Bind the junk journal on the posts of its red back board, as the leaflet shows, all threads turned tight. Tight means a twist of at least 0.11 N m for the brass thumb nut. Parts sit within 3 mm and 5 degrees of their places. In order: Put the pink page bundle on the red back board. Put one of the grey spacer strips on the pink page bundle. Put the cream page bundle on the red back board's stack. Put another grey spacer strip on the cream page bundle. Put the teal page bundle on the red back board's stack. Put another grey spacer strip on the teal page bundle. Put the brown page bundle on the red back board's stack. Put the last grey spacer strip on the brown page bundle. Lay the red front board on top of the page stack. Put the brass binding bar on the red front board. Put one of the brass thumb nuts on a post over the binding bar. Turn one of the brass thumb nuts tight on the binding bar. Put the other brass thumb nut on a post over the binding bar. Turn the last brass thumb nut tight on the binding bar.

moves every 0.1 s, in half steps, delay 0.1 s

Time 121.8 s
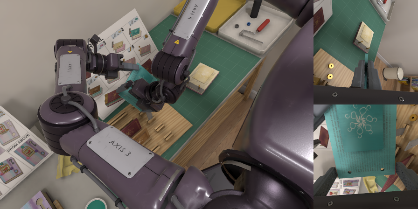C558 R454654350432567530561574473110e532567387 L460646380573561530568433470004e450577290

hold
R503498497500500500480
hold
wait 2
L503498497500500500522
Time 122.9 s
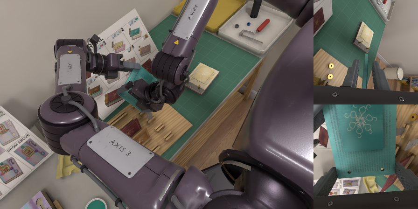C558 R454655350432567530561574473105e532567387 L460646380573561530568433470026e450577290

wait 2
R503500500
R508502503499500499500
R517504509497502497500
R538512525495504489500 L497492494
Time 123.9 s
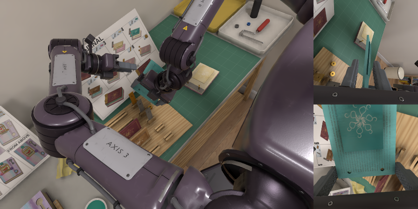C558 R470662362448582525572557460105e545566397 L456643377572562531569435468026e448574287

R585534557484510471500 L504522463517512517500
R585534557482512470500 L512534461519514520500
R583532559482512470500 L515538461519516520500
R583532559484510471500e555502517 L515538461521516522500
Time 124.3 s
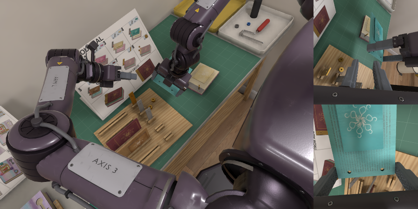C558 R489670375470594516578534448105e561567404 L457650369566568532573451453026e442574276

R585532557484510471500e548500513 L515538464519514523500
R583532556484510471500e546512511 L515538464519514523500
R579530554482510473500e545526510 L517538462521516522500
R568534546486508477500 L515538461521516522500
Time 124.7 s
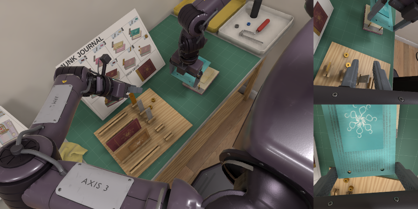C558 R507677388491600504579509439105e573569407 L460659361558573536574473438026e438575266

R550536532492506483500 L515536464521516522500
R526530516496504490500 L514536465519514520500
R510522504499502496500 L512534466518514519500
L509524475514510515500
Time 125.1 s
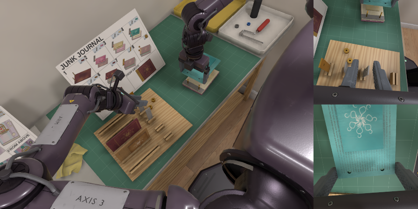C558 R514684393500600500577500436105e574573407 L463667354550576541568494427026e436576258

L506514483508506509500
L504506490
L502502496501500501500
hold
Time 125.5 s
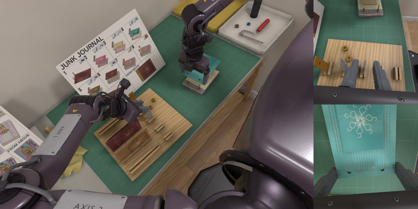C558 R514684393500600500577500436105e574573407 L464670352548576543567500425026e436576255

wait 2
L503498497
R501502499 L503502497
R501508499 L501510499
R502516496500498500500 L500526497
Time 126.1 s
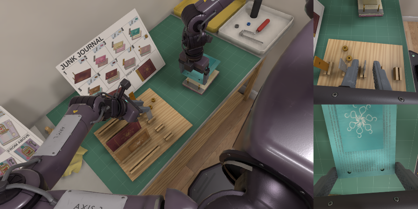C558 R514685393500600500577500436105e574573407 L464670352548576543567500425026e436577255

R502526496 L500542497
R502530496 L501546499
R501524499e499530499 L501542499
R501518499e499528499 L500532497
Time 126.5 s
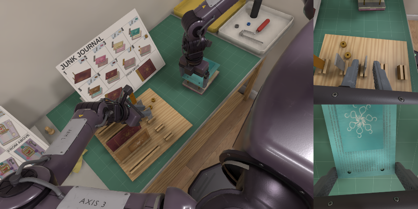C558 R513691393500600500578500437105e572578407 L464680352548576543567500425026e437582259

R504514499e496516498 L502520496
R503510497 L503508497
R500504497 L501500499
hold
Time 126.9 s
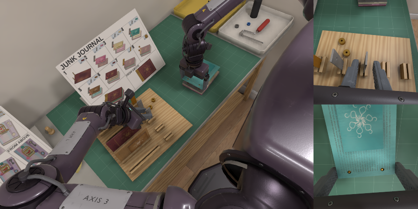C558 R514694393500600500578500437105e572580407 L464683352548576543567500425026e437584259

R501500499
hold
hold
hold
hold
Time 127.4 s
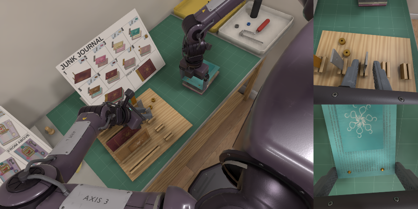C558 R514694393500600500578500437105e572580407 L464683352548576543567500425026e437584259

hold
L499496499
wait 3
R500502497 L503498497500502500474
R500508497
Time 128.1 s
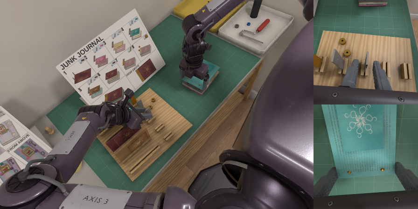C558 R514695393500600500578500437105e572580407 L464683352548576543566500425026e437584259

R501516499
R501520499
R501518499
R501512499
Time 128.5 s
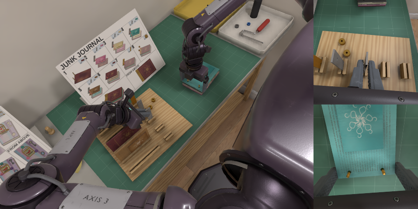C558 R514698393500600500578500437105e571582406 L464683352549576543566500425003e437584260

R501508499
R503504497500500500510
hold
hold
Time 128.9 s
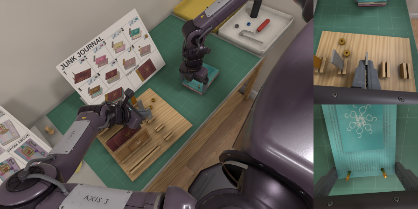C558 R514700393500600499578500437105e570583406 L464683352548576543566500425002e437584260

hold
hold
hold
hold
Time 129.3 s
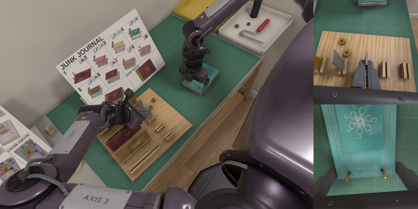C558 R514700393500600499578500437110e570583406 L464683352549576543566500425002e437584260

R501490499 L500490497
R499476499 L500478497
R499452499 L501456499
R499432496501500501500 L501436499
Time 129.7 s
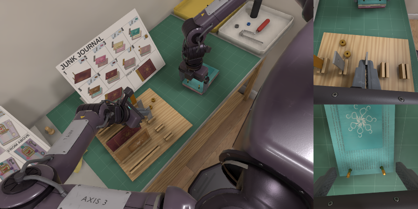C558 R514695393500600500578500437110e572581407 L464678352548576543566500425002e437581258

R488424484506498506500 L500418497
R471426472508496512500 L502408496
R453436456511492517500 L500410497499498499500e500452486
R438446443515490524500 L496420498494496494500
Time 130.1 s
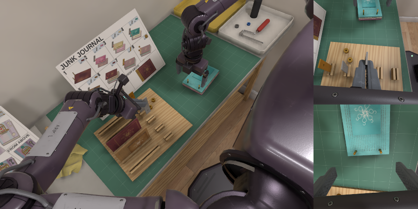C558 R509681389493600504579508439110e575575407 L464661352548576543566500425002e436574254

R431452439516490526500 L492446497490492487500
R429452437516492529500 L487472495488488481500
R431452436516490529500e448486489 L483488497484486477500
R431450436518490527500 L482492495482484475500
